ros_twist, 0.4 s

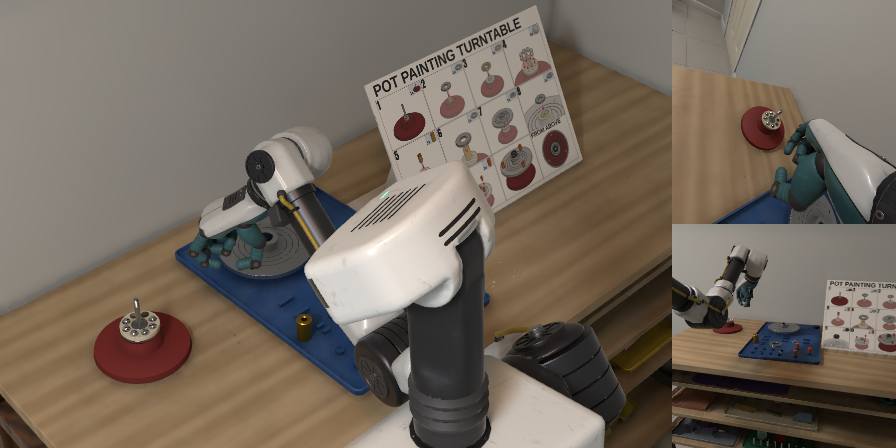R 647 -225 878, 1 0 -100, 71 71 1, 10, tips 18 29 107, 18 65 108, 6 44 74, -10 40 66, -21 39 59. Base. Camera -365 501 1930, 58 -54 -62, -68 -73 0

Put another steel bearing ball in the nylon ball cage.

twist: {linear: {x: -0.150, y: -0.186, z: 0.001}, angular: {x: 0.00, y: 0.00, z: 0.41}}
gripper: {position: 0.010}
thumb: {thumb_x: 0.000, thumb_y: 0.000, thumb_z: 0.000}
index: {index_x: 0.000, index_y: 0.000, index_z: 0.000}
middle: {middle_x: 0.000, middle_y: 0.000, middle_z: 0.000}
ring: {ring_x: 0.000, ring_y: 0.000, ring_z: 0.000}
little: {little_x: 0.000, little_y: 0.000, little_z: 0.000}
cmd_vel: {linear: {x: 0.000, y: 0.000}, angular: {z: 0.000}}
